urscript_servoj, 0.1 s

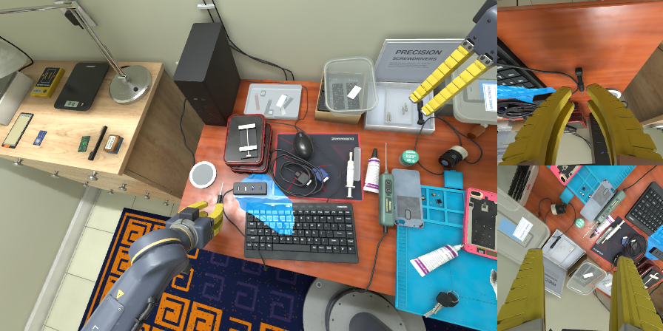R joints 88 36 -91 105 122 -107 94, 572 -165 269, 0 0 -100, -15 99 0, 110. L joints 29 63 -54 109 64 -59 38, 546 375 55, 46 -20 -87, 40 92 0, 24. Camera 388 185 665, 38 9 -92, -24 -95 -19
servoj([1.5322, 0.6313, -1.5886, 1.8294, 2.1236, -1.8661, 1.6399]) # right
rq_move(0) # right
servoj([0.5040, 1.0948, -0.9443, 1.9048, 1.1246, -1.0288, 0.6681]) # left
rq_move(198) # left

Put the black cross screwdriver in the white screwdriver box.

servoj([0.5047, 1.0938, -0.9448, 1.9029, 1.1260, -1.0297, 0.6685]) # left
rq_move(201) # left
